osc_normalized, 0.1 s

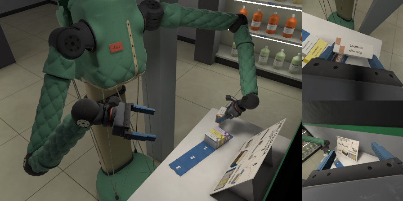R 649 -249 1380, 61 74 -29, 77 -64 -2, 110. L 524 385 951, -62 -18 -77, -29 96 0, 88. Base. Camera 1106 -621 1937, -61 50 -62, 66 75 -4

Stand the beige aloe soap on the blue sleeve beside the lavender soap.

[0.000, 0.000, 0.000, 0.000, 0.000, 0.000, -1.00, 0.020, -0.006, 0.000, 0.001, -0.005, 0.112, -0.37, 0.000, 0.000, 0.000]
